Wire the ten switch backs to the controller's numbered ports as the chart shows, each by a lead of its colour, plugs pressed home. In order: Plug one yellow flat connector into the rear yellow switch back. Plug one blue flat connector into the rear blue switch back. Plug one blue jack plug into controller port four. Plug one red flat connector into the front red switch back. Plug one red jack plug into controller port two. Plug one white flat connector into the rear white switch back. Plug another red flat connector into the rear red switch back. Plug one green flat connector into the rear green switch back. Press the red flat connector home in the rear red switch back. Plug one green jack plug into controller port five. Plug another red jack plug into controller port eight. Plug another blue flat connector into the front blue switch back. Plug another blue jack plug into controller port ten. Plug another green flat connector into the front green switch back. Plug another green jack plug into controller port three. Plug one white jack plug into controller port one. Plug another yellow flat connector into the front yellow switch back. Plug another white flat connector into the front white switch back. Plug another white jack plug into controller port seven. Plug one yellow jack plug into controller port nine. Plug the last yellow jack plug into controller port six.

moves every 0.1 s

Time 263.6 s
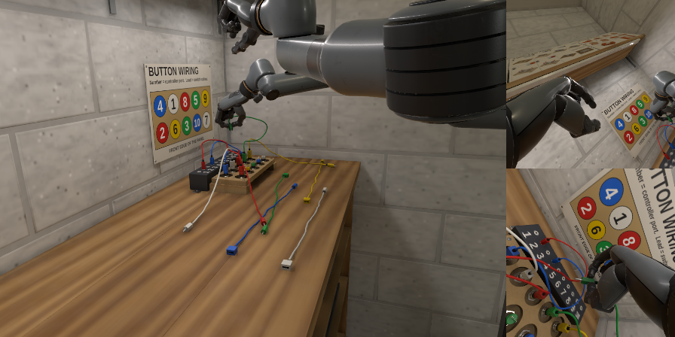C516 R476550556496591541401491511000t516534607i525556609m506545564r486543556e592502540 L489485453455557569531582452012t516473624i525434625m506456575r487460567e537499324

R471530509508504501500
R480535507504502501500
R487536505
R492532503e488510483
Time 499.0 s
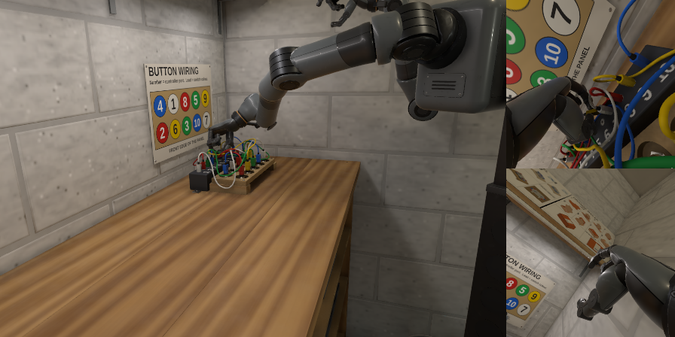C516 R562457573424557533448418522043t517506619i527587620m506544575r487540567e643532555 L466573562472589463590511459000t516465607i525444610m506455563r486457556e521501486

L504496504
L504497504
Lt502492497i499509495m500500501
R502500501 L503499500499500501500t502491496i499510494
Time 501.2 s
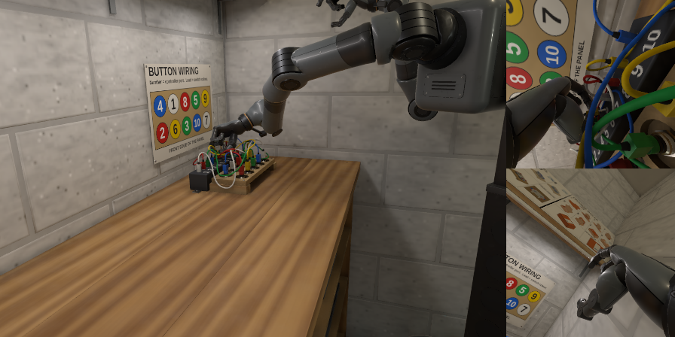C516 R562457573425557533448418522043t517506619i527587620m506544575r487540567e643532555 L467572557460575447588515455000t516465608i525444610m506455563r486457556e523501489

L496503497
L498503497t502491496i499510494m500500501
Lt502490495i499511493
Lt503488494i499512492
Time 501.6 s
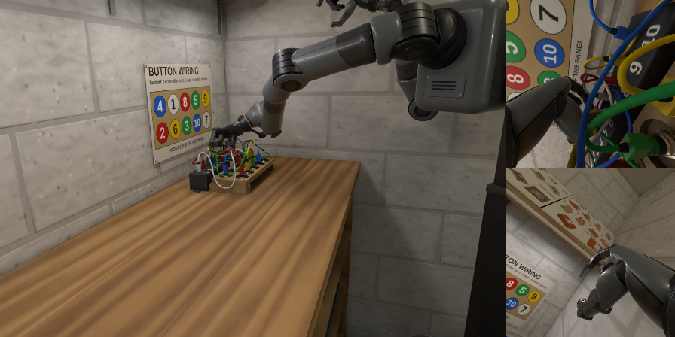C516 R562457573424557533448418522043t517506619i527587620m506544575r487540567e643532555 L466573557460575447588515454000t516465608i525444610m506455564r486457556e523502489

Lt503487494i499513491
Lt503486493i499514490
Lt504485493i499515490
L499502499499500500500
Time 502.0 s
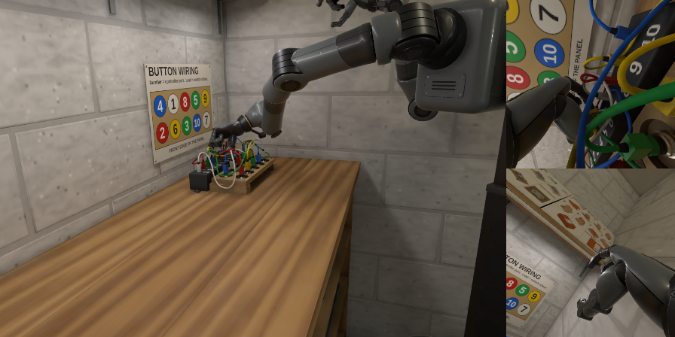C516 R562457573424557533448418522043t517506619i527587620m506544575r487540567e643532555 L466573557460575447588515455000t516465608i525444610m506455564r486457556e523502489

L500503499498500501500
L500502500
hold
hold
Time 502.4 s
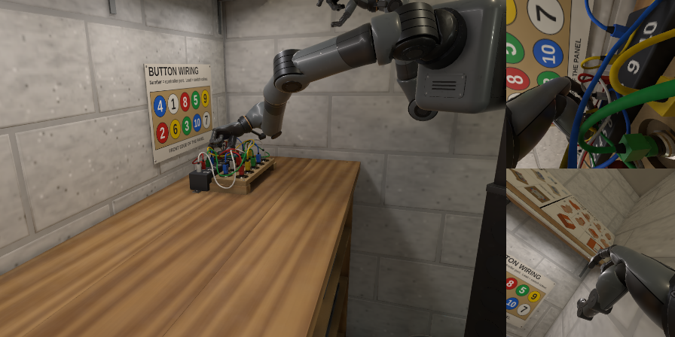C516 R562457573424557533448418522043t517506619i527587620m506544575r487540567e643532555 L466574557459573446588515454000t516464608i525444610m506455564r486457556e524503490

L501502500
L502502500
L503502501502501499500
R500500501 L504502503504501497500
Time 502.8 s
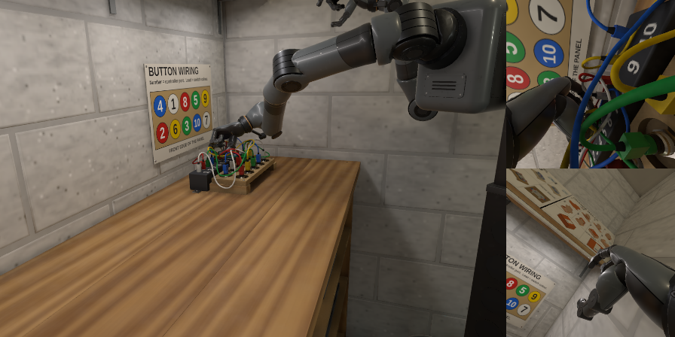C516 R562457573424557533448418522043t517506619i527587620m506544575r487540567e643532555 L466574557459575447588515454000t515464607i525444611m506455564r486457556e523502490

L504502504507500495500
L505503505508500494500
R501500501 L505503505506501495500
hold
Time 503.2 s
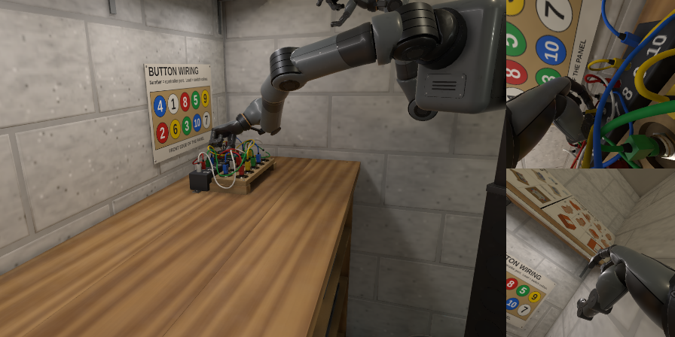C516 R562456572424557533448418522043t517506619i527587620m506544575r487540567e643532555 L466573557464581454589514456000t514464608i525444611m506455564r486457556e522501486

hold
hold
L506504505497501501500
L506505506495501503500
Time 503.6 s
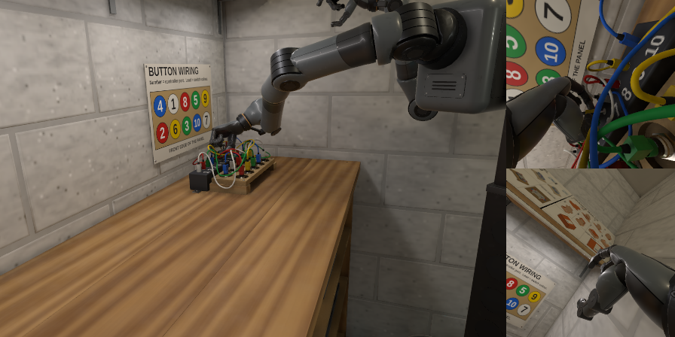C516 R562456572424557533448418522043t517506619i527587620m506544575r487540567e643532555 L467573558463579452588515456000t514464607i525444611m506455564r486457556e522501487

L507505507
L507505507502501498500
L506506506508501493500
L505506504511501490500
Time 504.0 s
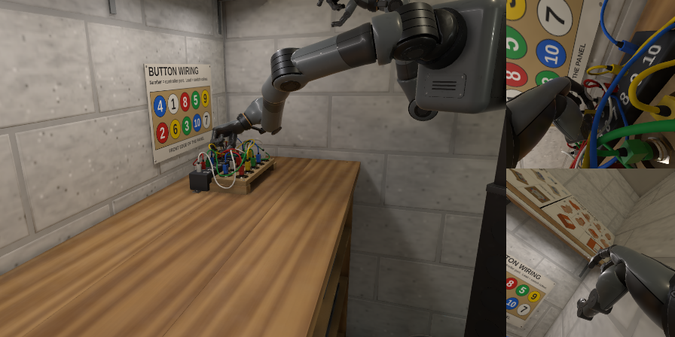C516 R562456573424557533448418522043t517506619i527587620m506544575r487540567e643532555 L467574559466583456589514456000t512463607i525444611m506455564r486457556e522502487

L505506503508501493500
R499500501 L505506502
hold
hold
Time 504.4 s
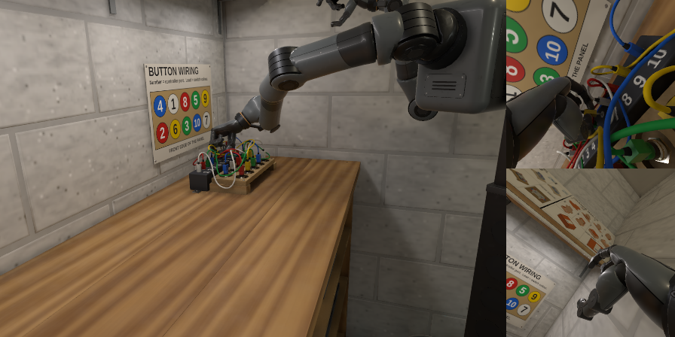C516 R562456573425557533448418522043t517506619i527587620m506544575r487540567e643532555 L467574559469586460589513457000t512463607i525444611m506455564r486457556e521501484

L506505504499501504500e502501507
L506505504497501510500
L506505504496501512500
L506506504496500512500
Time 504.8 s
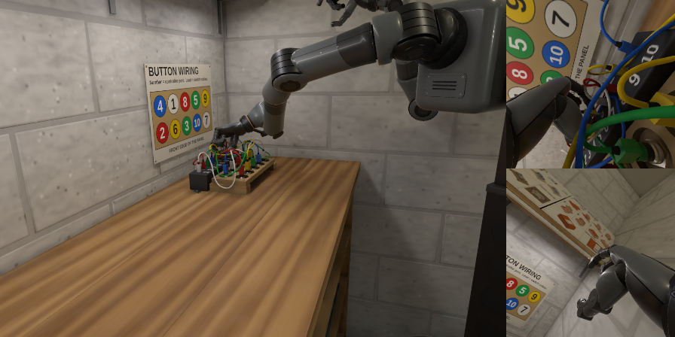C516 R562456572424557533448418522043t517506619i527587620m506544575r487540567e643532555 L468574559456579457587524456000t512463607i525444611m506455564r486457556e522502487

hold
L503507503499501502500
hold
hold
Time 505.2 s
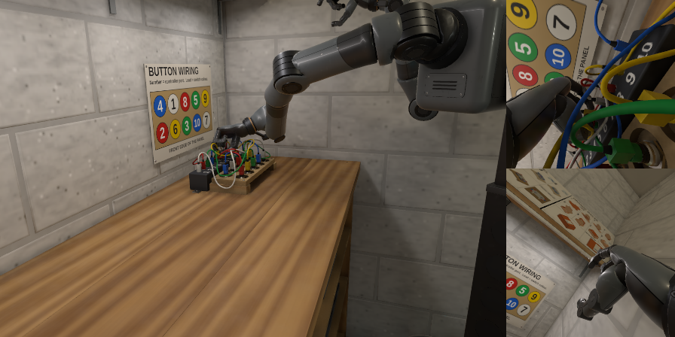C516 R562456572424557533448417522043t517506619i527587620m506544575r487540567e643532555 L468574559453576456585528456000t512463607i525444611m506455564r486457557e523503489

hold
L503506503
hold
hold
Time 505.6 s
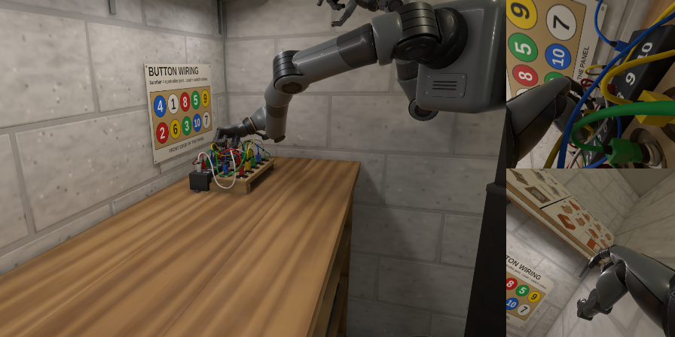C516 R562456572424557533448418522043t517506619i527587620m506544575r487540567e643532555 L468574560453576456585527456000t512463607i525444611m506455564r486457557e523503488

hold
L503505503503501495500
L504504504506501492500
L505504504507500491500
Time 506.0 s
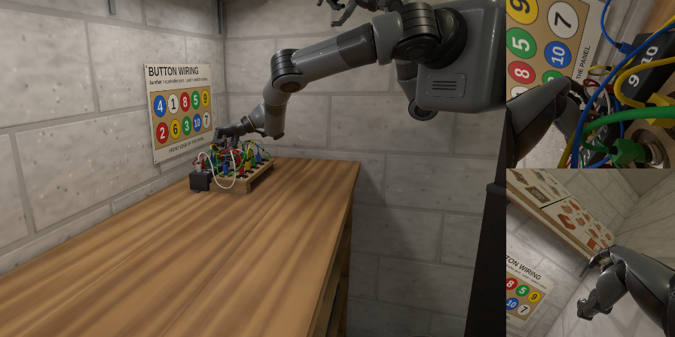C516 R562456572424557533448418522043t517506619i527587620m506544575r487540567e643532555 L468574560458581460587524457000t512463607i525444611m506455564r486457556e522502486

L506504505507500492500
R501501502 L506504506504501495500
Lt508485492i499517489
L504503503
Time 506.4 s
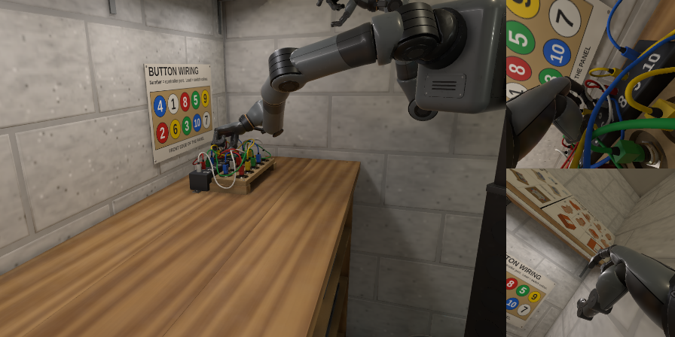C516 R562457572424557533448418522043t517506619i527587620m506544575r487540567e643532555 L468574560462585464588521458000t512464608i525444611m506455564r486457556e521502484

L502504502499501500500
L501504502
L501505501
L502506501
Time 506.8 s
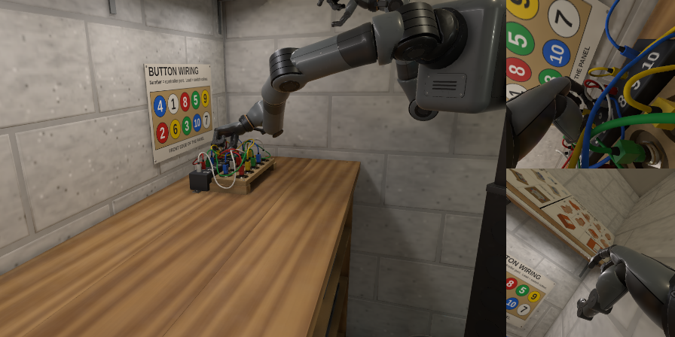C516 R563456573424557533448418522043t517506619i527587620m506544575r487540567e643532555 L468574560461584463588521457000t512464608i525444611m506455564r486457556e521502484

L502507500
R498501501
L503507500500500499500
hold
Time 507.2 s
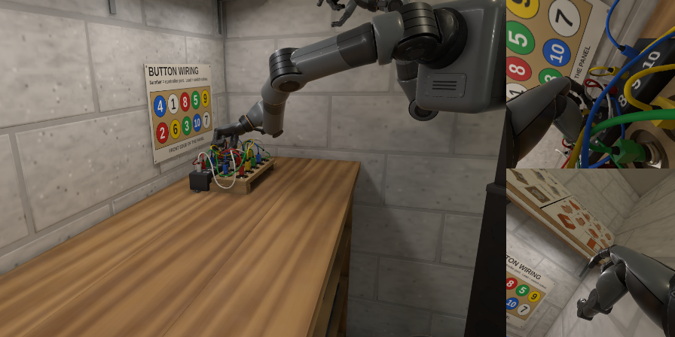C516 R562457573424557533448418522043t517506619i527587620m506544575r487540567e643532555 L468574560461585463588522458000t512464608i525444611m506455564r486457557e521502484

hold
L502505500
L502503500
L502502499
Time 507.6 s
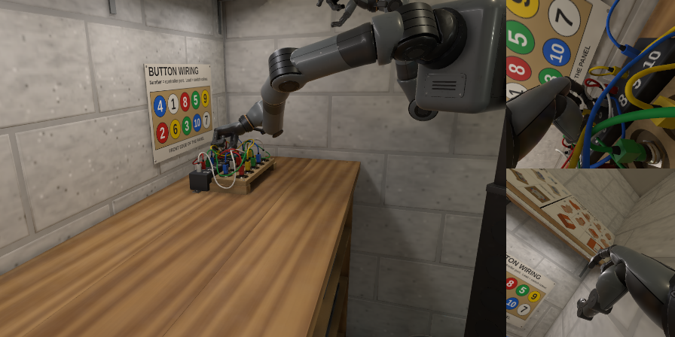C516 R562457573425557533448418522043t517506619i527587620m506544575r487540567e643532555 L468574560462585463588521458000t512464608i525444611m506455564r486457557e521502484

hold
L502502499
hold
hold
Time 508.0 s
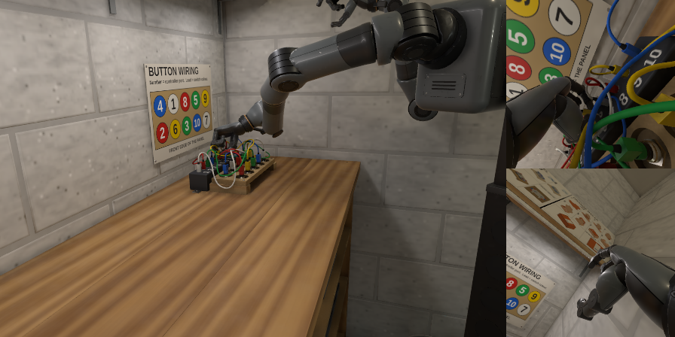C516 R562457573424557533448418522043t517506619i527587620m506544575r487540567e643532555 L468574559462585463588521458000t513464608i525444611m506455564r486457557e520502483

hold
L502502501498500503500
L502502502496500506500
L502503503496500505500
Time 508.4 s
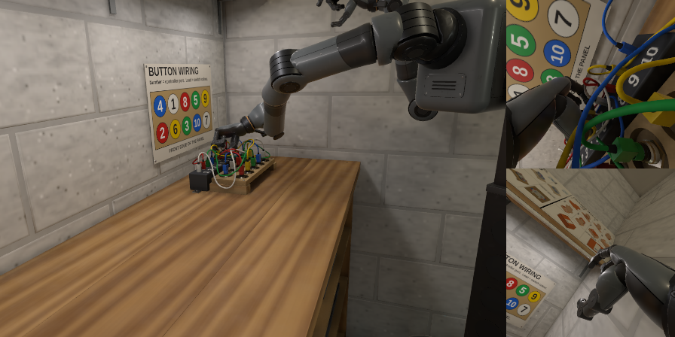C516 R562457573424557533448418522043t517506619i527587620m506544575r487540567e643532555 L468574559458582461587524457000t513464608i525444611m506455564r486457557e521503485

L502504502497500503500
hold
L502504501
L502504501
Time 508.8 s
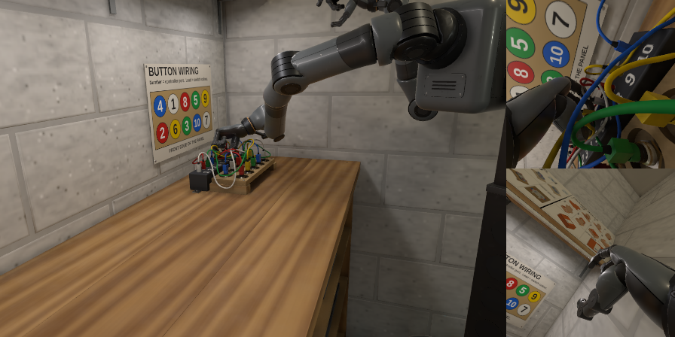C516 R562457573424557533448418522043t517506619i527587620m506544575r487540567e643532555 L468575560456580459586526457000t513464608i525444611m506455564r486457557e522504487

R501500501 L502505502500501500500
L502506502
hold
hold
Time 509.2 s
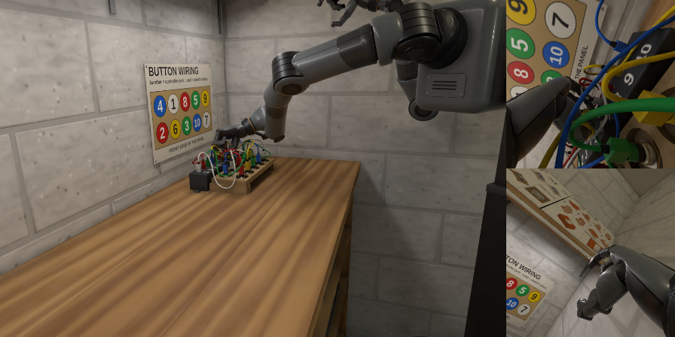C516 R562456573424557533448418522043t517506619i527587620m506544575r487540567e643532555 L468575560455579459586526456000t512464608i525444611m506455564r486457557e523504487

L503504502504500495500e497495497
L503502502508499491500
L504500503510499488500
L506500503511499487500
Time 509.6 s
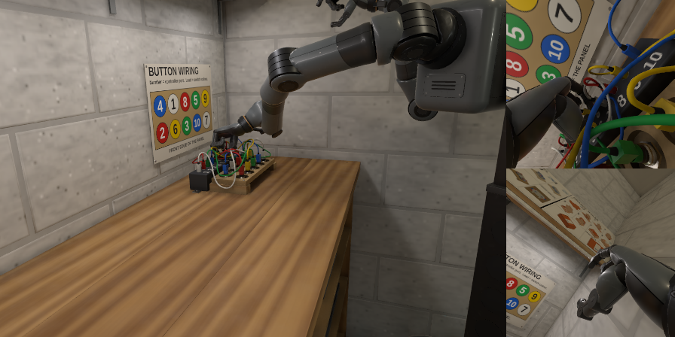C516 R562457573424557533448418522043t517506619i527587620m506544575r487540567e643532555 L468576560466588467590519460000t512464608i525444611m506455563r486457556e521502483

L506501504511499487500
L505501504510499488500
L506501504507500491500
L506502505503501497500
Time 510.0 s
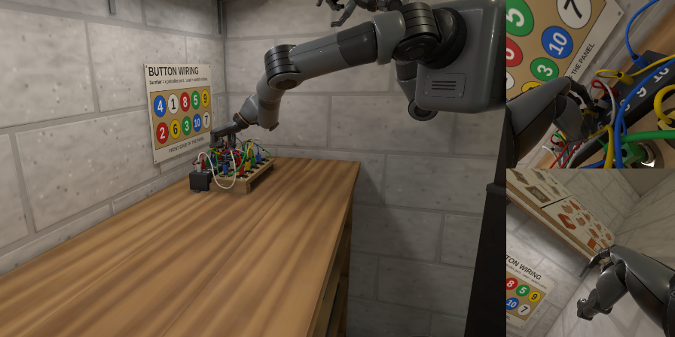C516 R562457573424557533448418522043t517506619i527587620m506544575r487540567e643532555 L469575560479595477592512464000t513463608i525443612m506455563r486457556e518500478

L504503502496501504500
L502503501491501509500
L501504501493501508500
L500505500497501504500
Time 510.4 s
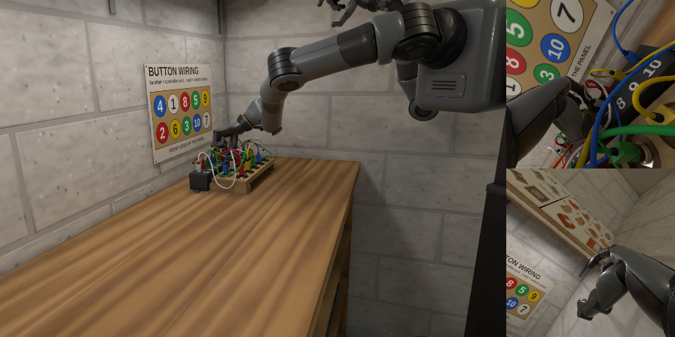C516 R563457573424557533448418522043t517506619i527587620m506544575r487540567e644532555 L469576561468590469590518461000t514463608i525443612m506455563r486457556e520502482

R498500500 L500506499
L500508499
L500509500
L500509500499500499500
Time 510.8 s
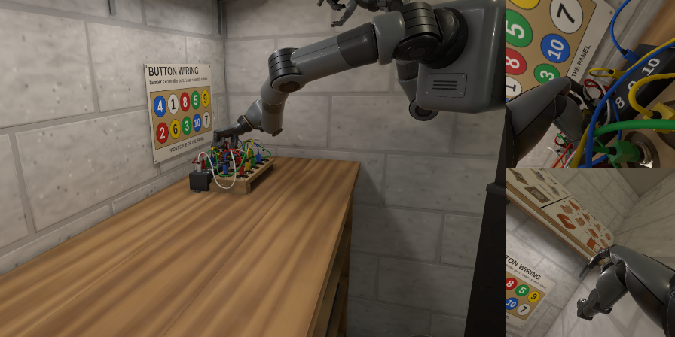C516 R563456573424556533448417522043t517506619i527587620m506544575r487540567e644532555 L469576561468590469590519461000t514463608i525443612m506455563r486457556e520502482

R499501501
R498501501
L500509499
hold
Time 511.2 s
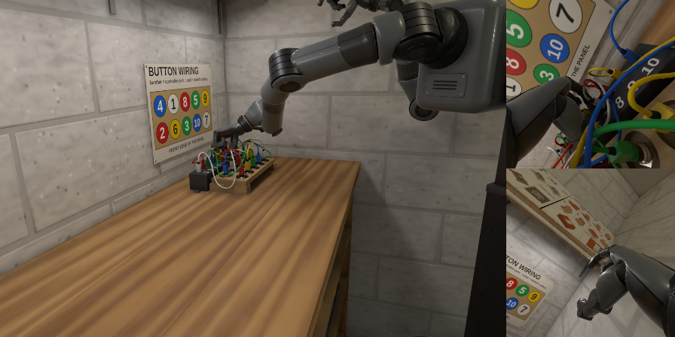C516 R563456573424556533448417522043t517506619i527587620m506544575r487540567e643532555 L469576561468589469590519461000t514463608i525443612m506455563r486457556e520502482

hold
L501508499
L503508498
L503509498500500501500
L503510498501500502500
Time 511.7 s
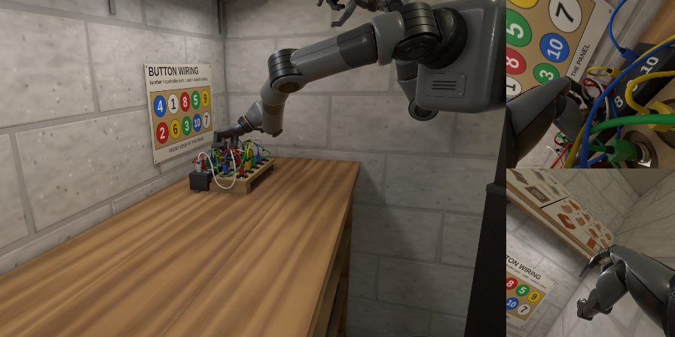C516 R562457573424557533448418522043t517506619i527587620m506544575r487540567e643532555 L469576560468589469590519461000t514463607i525443612m506455563r486457556e520503482

L503511499501500502500
L502511499501500502500
L502511499501501502500
L501511499501501502500
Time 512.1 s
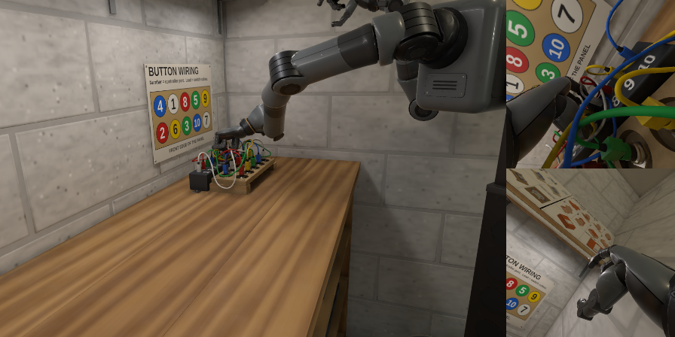C516 R563456572424556533448417522043t517506619i527587620m506544575r487540567e643532555 L469578560463588471589525461000t514463607i525443612m506455563r486457556e521504482

L501512499500500501500
R498501502 L502512499500500501500
hold
hold
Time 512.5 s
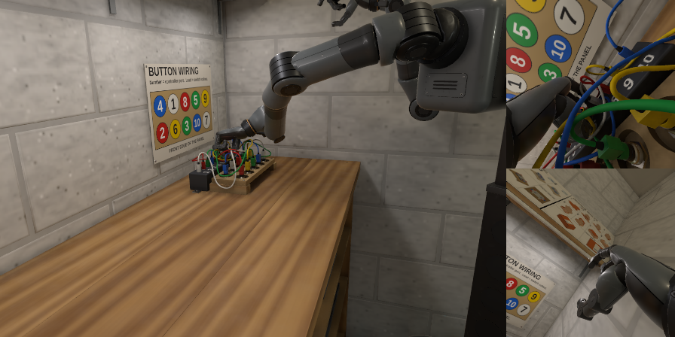C516 R563456573424556533448417522043t517506619i527587620m506544575r487540567e643532555 L469578560460587472588528462000t514463607i525443612m506455564r486457557e521504482

L502509499499500497500e500498502
L501506500498500496500
L501502500498500495500
R498500500 L501500499499500495500
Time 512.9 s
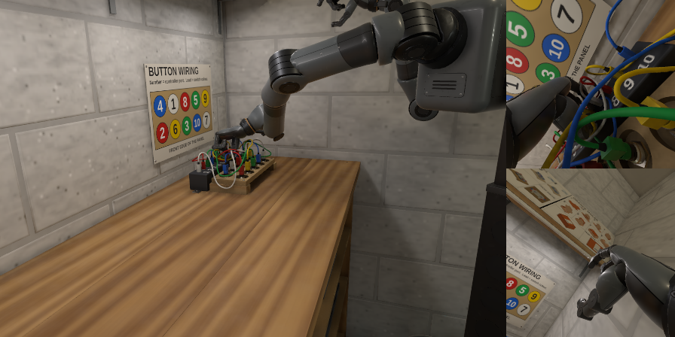C516 R562457573424557533448418522043t517506619i527587620m506544575r487540567e644532555 L469577560464588470589523461000t514463607i525443612m506455563r486457557e520503482

R499500500 L501500499
L502500499
Li498519487
hold
L501499500
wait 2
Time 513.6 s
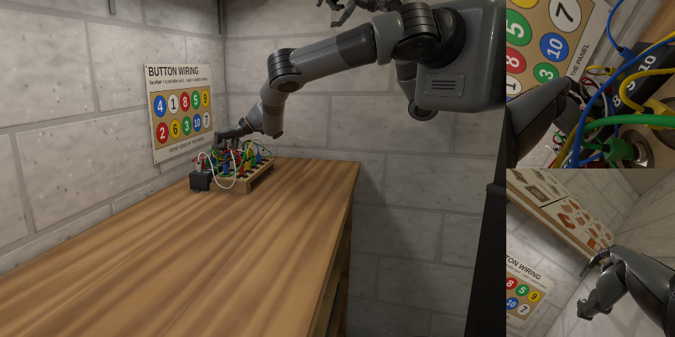C516 R562457573425557533448418522043t517506619i527587620m506544575r487540567e643532555 L469577560466589470590521461000t514463608i525443613m506455563r486457556e520502482

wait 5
Lt505485492
Lt504489496i499515491m500500501r500501501
Lt502505506i500498502m500501505r500502504
Lt502523510i502477507m500502508r500502507
L500500499t501530510i502474506m500500506r500500507
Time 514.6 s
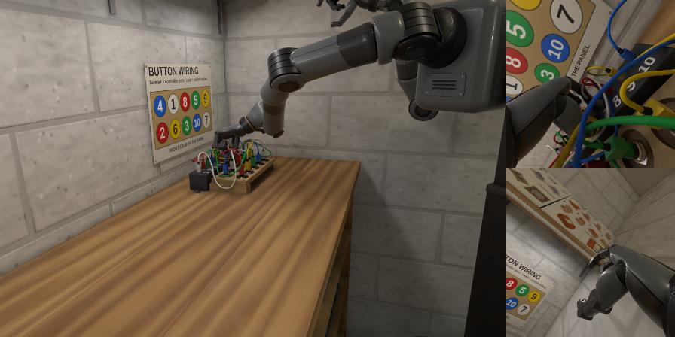C516 R562457573424557533448418522043t517506619i527587620m506544575r487540567e644532555 L470577561466589470590521461004t516468613i525437616m506457567r487459561e520502482

Lt501530506i503473504m500499508r500500506
Lt503529503i502483501m500499508r500501504
Lt504528501i501489500m500499507
Lt505527500i500493500m500499505
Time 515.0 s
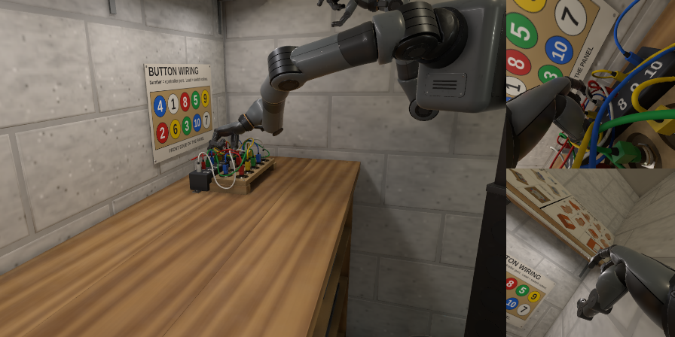C516 R563456573424556533448417522043t517506619i527587620m506544575r487540567e644532555 L469574561466589470590521461038t514488618i528410620m506456577r487460567e520501482

Lt506524499
Lt507523499i500498501m500500501
Lt507523498i500499500
Lt508523498i500501500m500500499
L504511498t508524498
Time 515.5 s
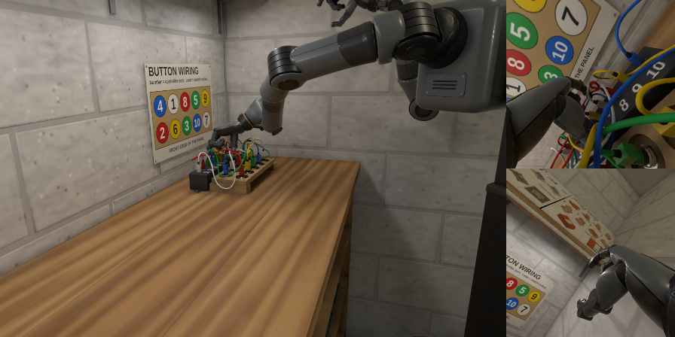C516 R562457573424557533448418522043t517506619i527587620m506544575r487540567e644532555 L469574561466589470590521461041t515491618i528410621m506456578r487460567e520501482

L505510499i500501500m500499499
L506507500t509522497m500500499
L507503502t509518497i500501500m500500499
L508496505500500500500t509514497m500500499
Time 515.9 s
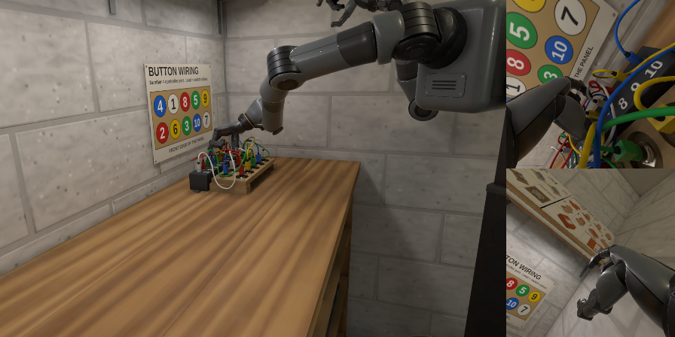C516 R562457573424557533448418522043t517506619i527587620m506544575r487540567e643532555 L470574561467589470590520461054t521505618i527412620m506456576r487460567e520501482

L507486508t503502499m500500499
L506480508t500499500i500501500
L504478506t497499500
L503477505t496500500
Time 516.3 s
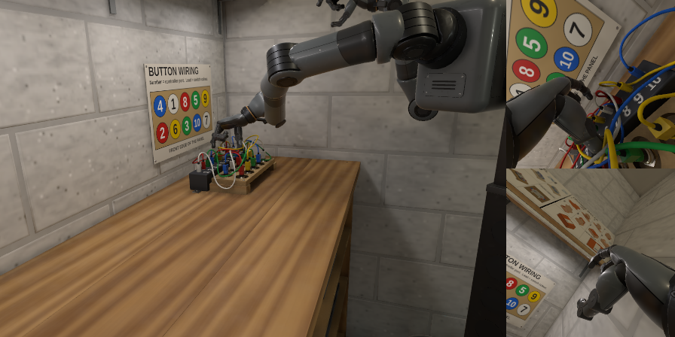C516 R562457573424557533448418522043t517506619i527587620m506544575r487540567e643532555 L472568564466589470590520461055t524506617i527413620m506456575r487460567e519498483

L503477504t495500499
L502475503t495500499e497487499
L502474503t497494501e497484500
L501474502t498490503e498488498
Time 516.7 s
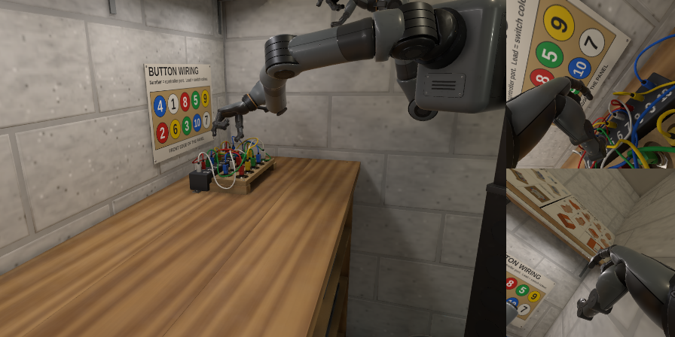C516 R562457573425557533448418522043t517506619i527587620m506544575r487540567e643532555 L473556566466589470590521461053t517504617i527413620m506456575r487460567e518493482

L500476501e498491498
L500482500t500494501
L500488500
L500493500
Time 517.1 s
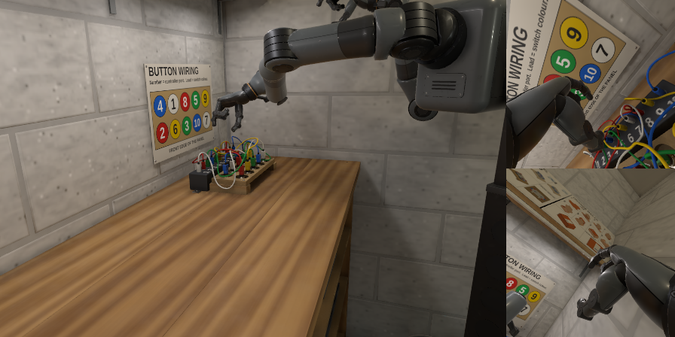C516 R562457573424557533448418522043t517506619i527587620m506544575r487540567e643532555 L473548566466589470590521461043t517494619i527413620m506456575r487460567e517490481

hold
hold
L501499500i500500501
L501498497t500505504i500497504
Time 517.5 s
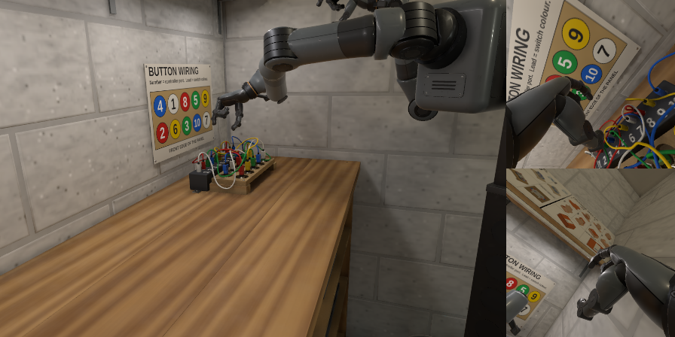C516 R562457573424557533448418522043t517506619i527587620m506544575r487540567e643532555 L473547566466589470590521461043t517494619i527413621m506456575r487460567e517489481

L502496494t500510505i501490505
L505492488t500513503i501487503
L508488481
L510487473
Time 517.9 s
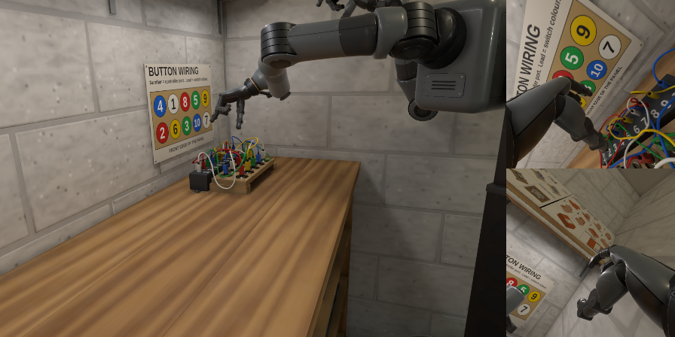C516 R562457573424557533448418522043t517506619i527587620m506544575r487540567e643532555 L475544561466589470590521461063t517507623i529399625m506456575r487460567e516487475

L511487468
L512489463t500501500e495485465
L512491461e498483465
L510493465
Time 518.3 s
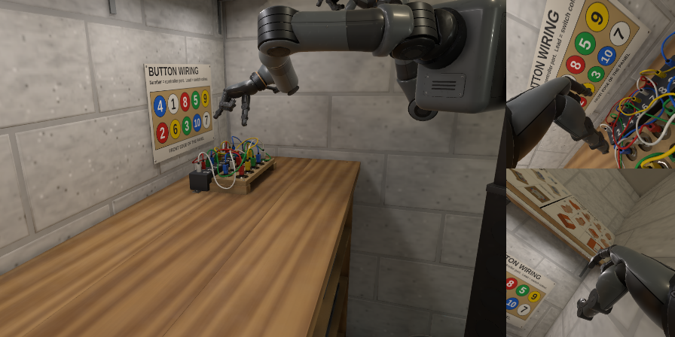C516 R562457573424557533448418522043t517506619i527587620m506544575r487540567e643532555 L480539543466589470589521461065t517509623i529399625m506456575r487460567e514481460

L509495471
L506497479
L504498488
L502499495
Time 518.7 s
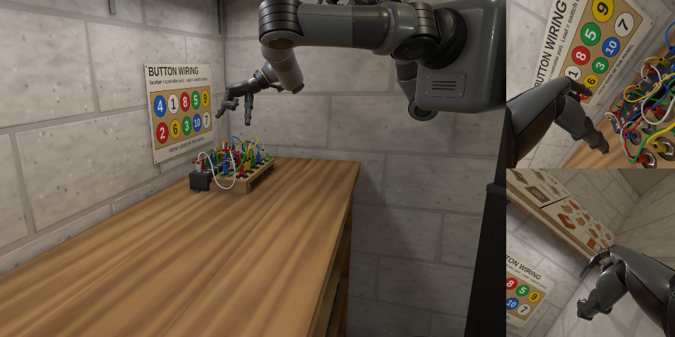C516 R562457573424557533448418522043t517506619i527587620m506544575r487540567e643532555 L483537535466589470589521461065t517509623i529399625m506456575r487460567e514478451

hold
L500500500
hold
hold
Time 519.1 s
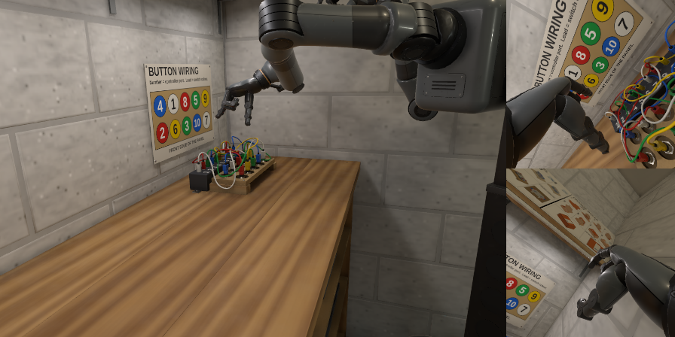C516 R562457573424557533448418522043t517506619i527587620m506544575r487540567e643532555 L483537535466589470590521461065t517509623i529399625m506456575r487460567e514478451

hold
hold
hold
hold
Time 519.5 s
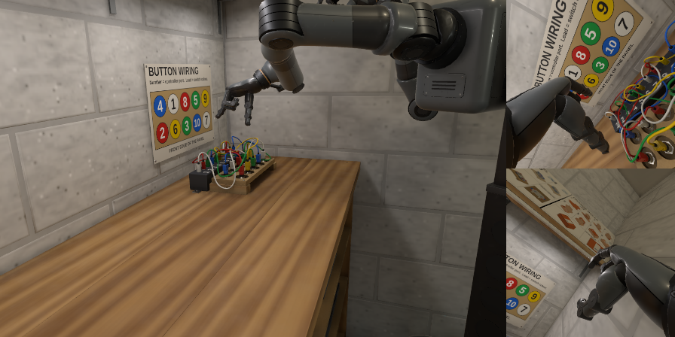C516 R562457573424557533448418522043t517506619i527587620m506544575r487540567e643532555 L483537535466589470590521461065t517509623i529399625m506456575r487460567e514478451

done
